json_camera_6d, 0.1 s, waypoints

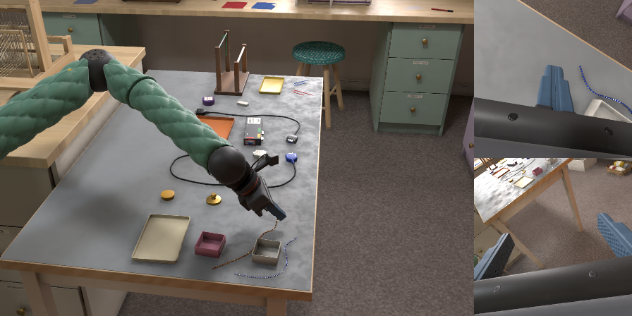R -536 408 565, 63 -13 77, 72 47 -51, 110. L 108 141 1300, 63 60 50, 18 52 -84, 0. Camera 1653, -2 -85 -53
{"right": {"position": [-0.536, 0.408, 0.565], "rotation": [0.290, -0.874, -0.390, 0.722, 0.467, -0.511], "gripper": 0.110}, "left": {"position": [0.108, 0.141, 1.300], "rotation": [0.759, -0.613, -0.219, 0.176, 0.517, -0.838], "gripper": 0.000}}

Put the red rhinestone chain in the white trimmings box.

{"right": {"position": [-0.537, 0.408, 0.565], "rotation": [0.289, -0.874, -0.390, 0.722, 0.467, -0.511], "gripper": 0.110}, "left": {"position": [0.075, 0.092, 1.260], "rotation": [0.758, -0.614, -0.219, 0.178, 0.517, -0.837], "gripper": 0.003}}
